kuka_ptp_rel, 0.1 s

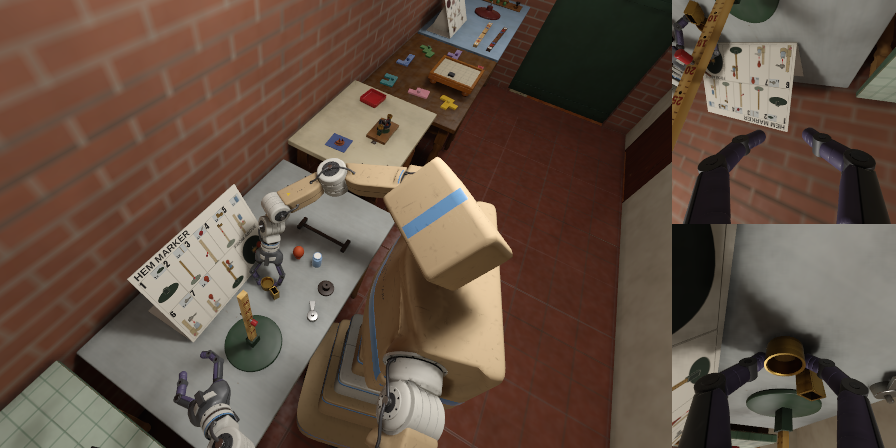R joints 76 12 -101 57 -54 14 -51, 453 -84 21, -4 41 -91, -99 -12 -1, 38, tips 0 -26 145, 0 28 146. L joints 32 74 -30 121 -34 -6 9, 476 278 275, 69 -57 -45, 49 82 -28, 42, tips 0 29 146, 0 -29 146. Torso joints 503. Base. Camera 203 425 1121, 6 -60 -79, -96 -24 11

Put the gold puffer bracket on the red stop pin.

R: PTP_REL {A1 -0.12, A2 0.13, A3 0.90, A4 0.25, A5 -0.68, A6 -0.59, A7 -0.21}
R: GRIP(22.8)
L: GRIP(42.5)
